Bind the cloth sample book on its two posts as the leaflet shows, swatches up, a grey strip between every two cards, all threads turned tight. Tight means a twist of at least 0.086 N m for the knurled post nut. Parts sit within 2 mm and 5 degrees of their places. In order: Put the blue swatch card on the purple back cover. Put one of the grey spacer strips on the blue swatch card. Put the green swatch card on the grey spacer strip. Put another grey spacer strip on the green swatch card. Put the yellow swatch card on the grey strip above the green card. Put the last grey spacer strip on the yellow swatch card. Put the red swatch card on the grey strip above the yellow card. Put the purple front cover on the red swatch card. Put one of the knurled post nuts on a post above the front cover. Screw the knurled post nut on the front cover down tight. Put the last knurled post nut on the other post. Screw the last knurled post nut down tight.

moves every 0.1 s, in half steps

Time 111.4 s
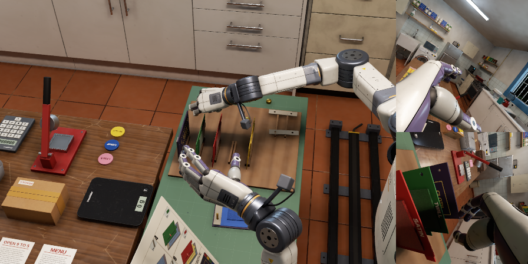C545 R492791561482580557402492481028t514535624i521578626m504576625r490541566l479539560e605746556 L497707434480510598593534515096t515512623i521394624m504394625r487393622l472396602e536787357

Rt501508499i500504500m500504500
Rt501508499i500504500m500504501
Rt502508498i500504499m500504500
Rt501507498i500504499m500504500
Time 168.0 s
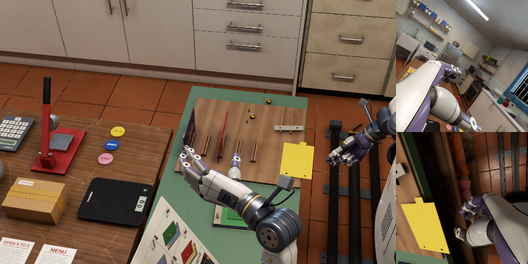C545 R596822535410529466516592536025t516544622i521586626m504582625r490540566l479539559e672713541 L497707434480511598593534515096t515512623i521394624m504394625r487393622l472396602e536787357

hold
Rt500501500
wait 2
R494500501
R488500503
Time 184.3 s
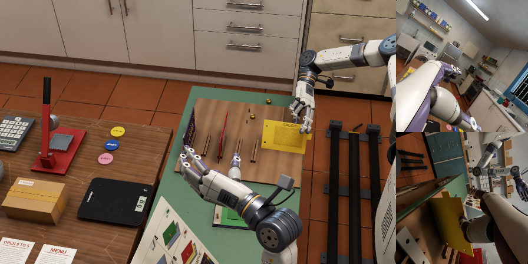C545 R566806561443574464522472407063t520561614i526638603m504640613r490540566l479539559e638734558 L497707434480510598593534515096t515512623i521394624m504394625r487393622l472396602e536787357

R504516519m500504498
R505518520
R503520517m500502499
R503522512
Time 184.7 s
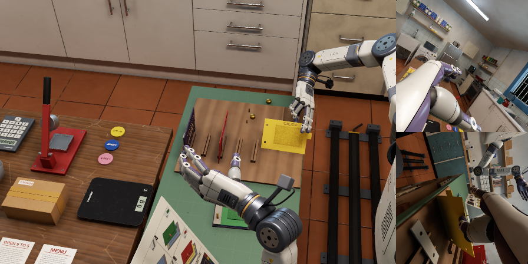C545 R567809564443573464522472407065t520561614i526639602m504644610r490540566l479539559e633735558 L497707434480511598593534515096t515512623i521394624m504394625r487393622l472396602e536787357

R501524506
R501526502
R498526497
R498526492
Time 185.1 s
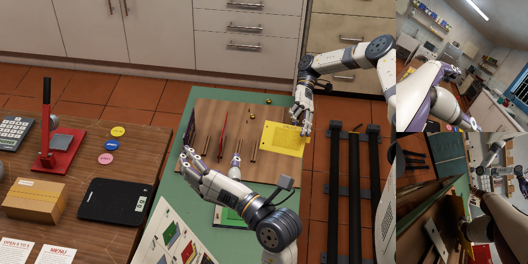C545 R567814565443573464522472407066t520561614i526639602m504645610r490540566l479539559e629736559 L497707434480511598593534515096t515512623i521394624m504394625r487393622l472396602e536787357

R498524489502500499500
R499522487506500499500
R498520485511500498500
R497516483515500498500
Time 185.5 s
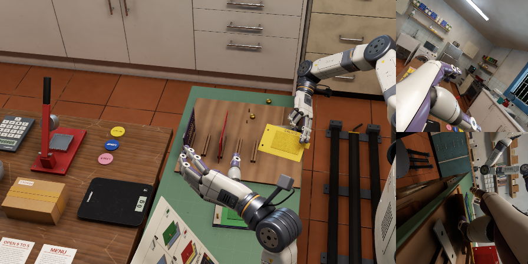C545 R566819563443575466522474406066t520561614i526639602m504645610r490540566l479539559e629736559 L497707434480511598593534515096t515512623i521394624m504394625r487393622l472396602e536787357

R494514483517500497500
R496512481520500495500
R496510481523500495500
R497508483525500494500
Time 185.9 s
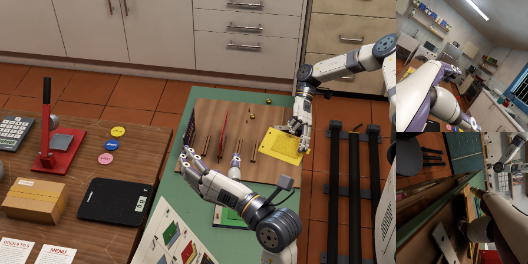C545 R565822559446581478522488403066t520561614i526639602m504645610r490540566l479539559e635735558 L497707434481510598593534515096t515512623i521394624m504394625r487393622l472396602e536787357

R498506485525500494500
R498504489523500495500
R501502497521500497500
R500500504517500497500i500501499
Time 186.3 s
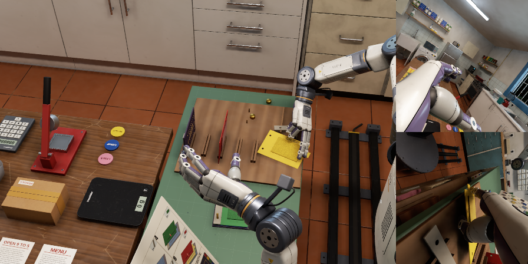C545 R565823557448585490522502402066t520561614i525640602m504645610r490540566l479539559e641734557 L497707434481510598593534515096t515512623i521394624m504394625r487393622l472396602e536787357

R502498511512500497500i501501499
R502498511509500499500i501501498
R502500508506502499500i501500500
R500500504504500500500i500499501
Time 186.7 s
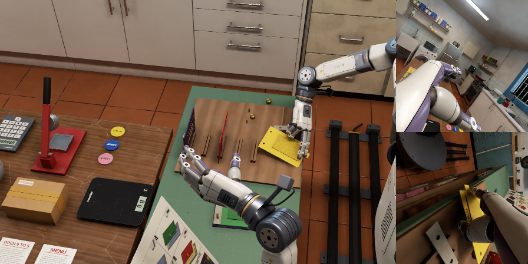C545 R566823560449586498521510403066t520561614i526639602m504646609r490540566l479539559e643733557 L497707434480510598593534515096t515512623i521394624m504394625r487393622l472396602e536787357

Rt500501499i500501499
Rm502498502
Rt501503497i500501499m502498503
Ri500499500m503497503
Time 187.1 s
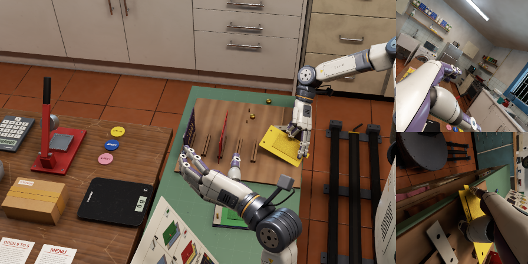C545 R566823560449586498522511403066t520562613i526640601m504646609r490540566l479539559e643733557 L497707434480510598593534515096t515512623i521394624m504394625r487393622l472396602e536787357

Rt501502497i500499501m503496504
R502500499i500498502m502495504
R504500500t500499500m501495504
R506502499t500501499m501497502
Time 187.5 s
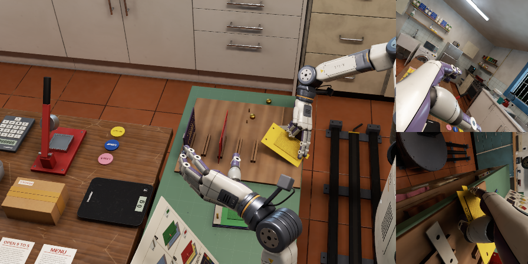C545 R566823560449586498522511403064t521562611i526638603m505645610r490540566l479539559e643733556 L497707434480510598593534515096t515512623i521394624m504394625r487393622l472396602e536787357

R509502499t501502499m500498501
hold
R506500499
Rt497498503m501501499
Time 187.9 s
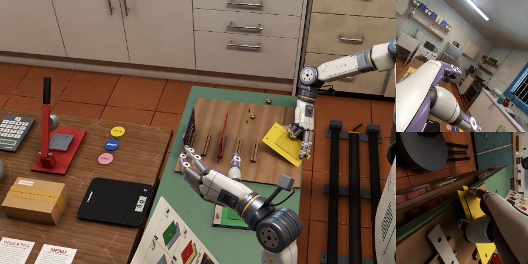C545 R567823559449586498522511403063t522563611i526638604m504645610r490540566l479539559e644733556 L497707434480511598593534515096t515512623i521394624m504394625r487393622l472396602e536787357

Rt495497505m501502499
Rt493494506
Rt496497504
Rt501500499m500499500
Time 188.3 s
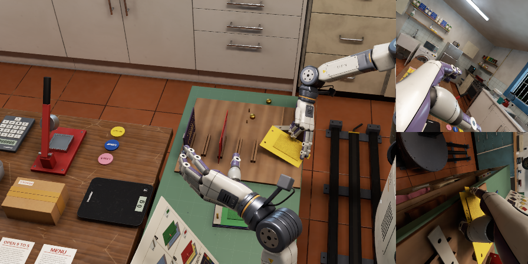C545 R568823559449586499522511403069t516558617i526638604m505647609r490540566l479539559e645733556 L497707434480511598593534515096t515512623i521394624m504394625r487393622l472396602e536787357

Rt500487506
Rt500487505m500499500
Rt499486505
hold
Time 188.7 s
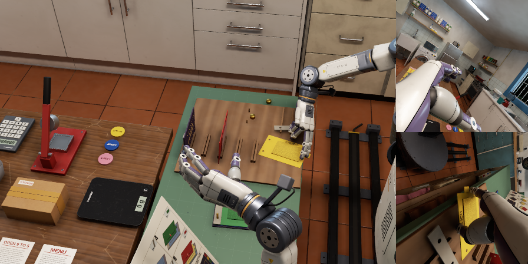C545 R568823559449586499522511403080t516547622i526638604m505645609r490540566l479539559e645733556 L497707434480510598593534515096t515512623i521394624m504394625r487393622l472396602e536787357

Rt500494501
Rt500499501
Rt500501500
Rt500504500
Rt501506499
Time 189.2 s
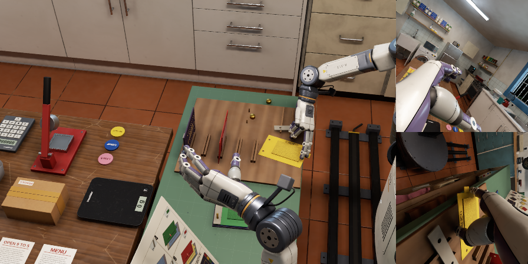C545 R568823559449586499522511403082t516544623i526638604m505645609r490540566l479539559e645733556 L497707434480510598593534515096t515512623i521394624m504394625r487393622l472396602e536787357

hold
Rt502504498
R500502500t502501498
Rt501498498
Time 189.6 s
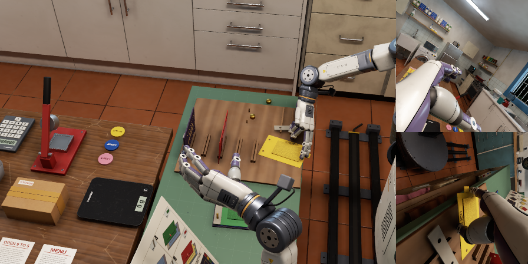C545 R568823559449586499522511403078t517548622i526638604m505645609r490540566l479539559e645733556 L497707434480510598593534515096t515512623i521394624m504394625r487393622l472396602e536787357

Rt499495500
Rt497480504i499488510m501484511
R500496500t498445502i499462521m502453517
R500488500t499440498i499463519m502454515
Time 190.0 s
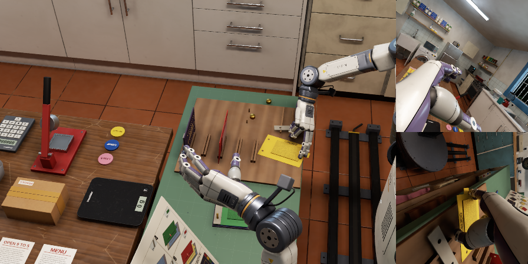C545 R568823559450586498522511403086t515528625i525628612m505630619r490540566l479539559e645733556 L497707434480510598593534515096t515512623i521394624m504394625r487393622l472396602e536787357

R498480501502504499500t500467498i499456514m502459507
R490476503501508497500t501495498i499476506m500479502
R485470495498514492500t500512501i498486502
R486466485495522484500t501507503i499498500m499499499
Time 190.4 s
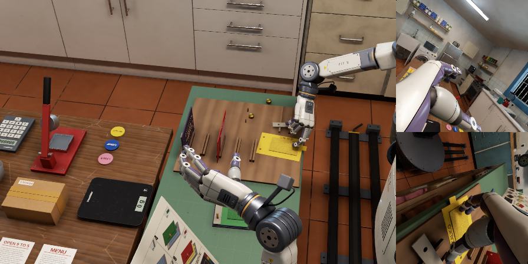C545 R567818559452588499518509402080t515497625i524590626m507594625r490540566l479539559e647732555 L497707435480511597593534515096t515512623i521394624m504394625r487393622l472396602e536787357

R487466475493530476500t501512502i499494500m499492499r500500497l500500498
R486470473491536473500t500494498i500501500m500498500r500500499l500500501
R483478475489538474500t500498499l500500501
R481486476488538472500r500500501
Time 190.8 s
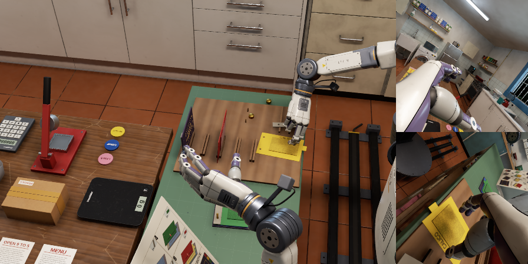C545 R565812554469595503495502400075t515499625i523589626m506591625r490540565l478539560e647732555 L497706434480510598593534515096t515512623i521394624m504394625r487393622l472396602e536787357

R483496475488538472500t500501499m500501500r500500501
R482502474490538471500t500502499i500501500
R483506475491536473500t500503500
R485506479491532477500t500510501i500495500m500494500r500500499l501500499
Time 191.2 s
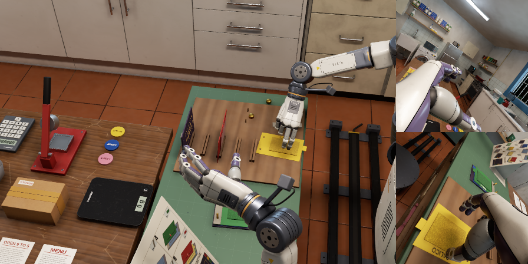C545 R562812549487599502471498404075t515501624i524591625m506592625r490540566l478539560e643732556 L497707434480510598593534515096t515512623i521394624m504394625r487393622l472396602e536787357

R489504486492524484500t500501500i500501500m500499500r500500501
R494502490496516489500i500501500m500501500r500500501
R497502495497508495500r500500501
R501502497499504498500
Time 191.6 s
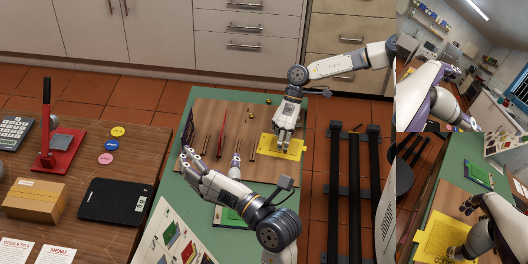C545 R561812546499600499457498410072t515503624i524591626m506590625r490540566l479539559e641732557 L497707434480511598593534515096t515512623i521394624m504394625r487393622l472396602e536787357

hold
R500500500
hold
R498500501500498500500
R498504504500496500500
